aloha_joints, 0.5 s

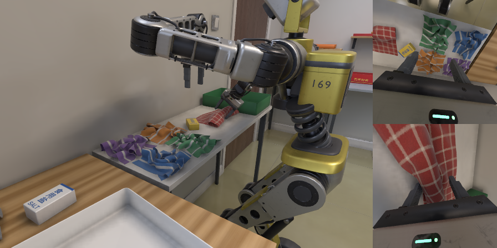R joints 90 67 -123 129 -150 56 -6, 413 -257 35, 55 1 -83, 83 3 55, 68. L joints 105 35 -84 116 -73 98 -95, 352 96 252, 0 0 -100, -4 100 0, 79. Torso joints 336. Base. Camera -150 805 413, 57 -75 -35, -79 -61 1
[1.826, 0.608, -1.462, 2.018, -1.268, 1.707, -1.661, 0.72, 1.572, 1.171, -2.153, 2.257, -2.621, 0.978, -0.096, 0.62, 0.336, 0.000, 0.000, 0.000]

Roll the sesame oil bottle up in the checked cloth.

[1.826, 0.608, -1.463, 2.018, -1.269, 1.707, -1.661, 0.72, 1.553, 1.179, -2.155, 2.269, -2.653, 0.981, -0.079, 0.49, 0.336, 0.000, 0.000, 0.000]
